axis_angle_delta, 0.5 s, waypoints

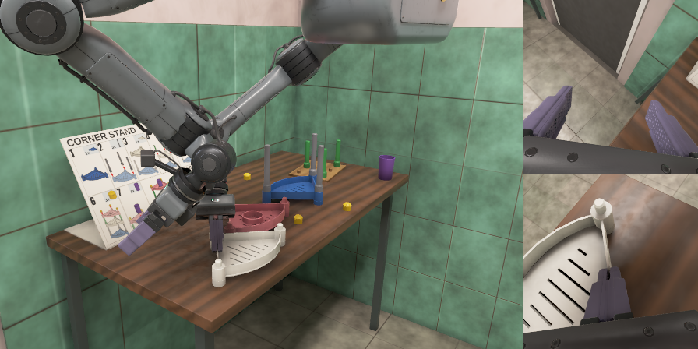R 295 141 760, -46 40 -79, 66 75 0, 2. L 275 364 882, 56 45 -70, 62 -78 0, 94. Base. Camera -385 782 1245, 62 -72 -31, -76 -65 1

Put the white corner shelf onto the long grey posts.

right position: 1.6 -3.1 12.9; rotation: 0.00 0.00 -1.00 33.1; gripper: 0.0
left position: 0.0 0.0 0.0
base: 0.0 0.0 0.0
